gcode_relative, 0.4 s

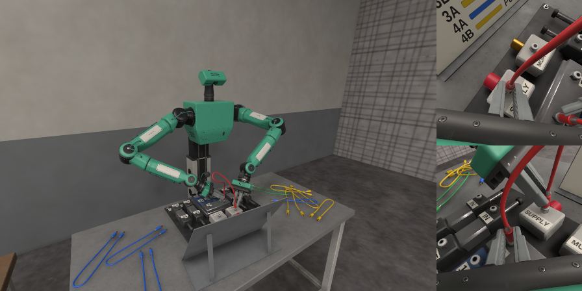R 491 -179 83, 52 72 -46, 81 -59 1, 13. L 592 -158 85, 27 -58 -77, -91 -41 -1, 13. Base. Camera 1347 -788 706, -79 53 -29, 56 83 1

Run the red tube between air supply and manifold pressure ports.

T1 G91 G1 X0.1 Y-0.3 Z-4.0 A0.0 B0.0 C0.0 S0.0
T2 G91 G1 X0.2 Y-0.1 Z-4.0 A0.0 B0.0 C0.0 S0.0
